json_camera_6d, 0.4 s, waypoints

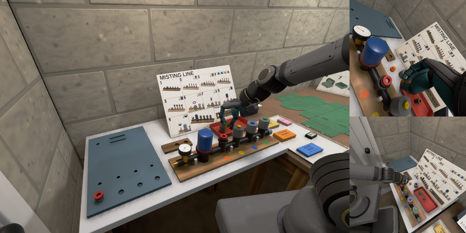R 200 26 606, 2 87 50, -69 -35 63, 8, tips 12 29 104, 20 49 105, 5 51 105. Camera 1283, -3 -87 -50
{"arm": {"position": [0.200, 0.026, 0.606], "rotation": [-0.722, 0.359, -0.591, -0.691, -0.347, 0.634], "gripper": 0.008, "thumb": [0.012, 0.029, 0.104], "index": [0.020, 0.049, 0.105], "middle": [0.005, 0.051, 0.105]}}

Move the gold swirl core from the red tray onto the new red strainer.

{"arm": {"position": [0.185, 0.046, 0.586], "rotation": [-0.720, 0.362, -0.592, -0.694, -0.345, 0.632], "gripper": 0.000, "thumb": [0.013, 0.037, 0.102], "index": [0.019, 0.044, 0.103], "middle": [0.005, 0.047, 0.104]}}
